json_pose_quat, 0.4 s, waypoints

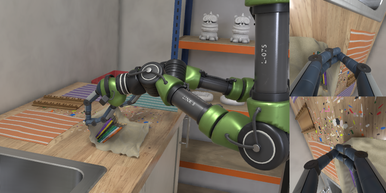R 511 -132 984, 64 1 -77, -77 7 -64, 0, tips 0 -6 146, 12 3 148, -12 1 147. L 509 97 993, 58 0 -81, 81 4 58, 0, tips 0 6 146, 12 -2 148, -12 -4 148. Base. Camera 86 950 1330, 28 -92 -27, -95 -30 5
{"right": {"position": [0.511, -0.132, 0.984], "rotation": [0.253, -0.641, 0.687, -0.229], "gripper": 0.000, "thumb": [0.000, -0.006, 0.146], "index": [0.012, 0.003, 0.148], "middle": [-0.012, 0.001, 0.147]}, "left": {"position": [0.509, 0.097, 0.993], "rotation": [0.220, 0.658, 0.689, 0.212], "gripper": 0.000, "thumb": [0.000, 0.006, 0.146], "index": [0.012, -0.002, 0.148], "middle": [-0.012, -0.004, 0.148]}, "base": [0.000, 0.000, 0.000]}

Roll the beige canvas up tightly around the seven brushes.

{"right": {"position": [0.497, -0.132, 0.983], "rotation": [0.249, -0.643, 0.688, -0.227], "thumb": [0.000, 0.012, 0.136], "index": [0.012, -0.012, 0.140], "middle": [-0.012, -0.013, 0.140]}, "left": {"position": [0.496, 0.098, 0.990], "rotation": [0.217, 0.658, 0.690, 0.208], "thumb": [0.000, -0.013, 0.136], "index": [0.012, 0.013, 0.140], "middle": [-0.012, 0.011, 0.140]}}
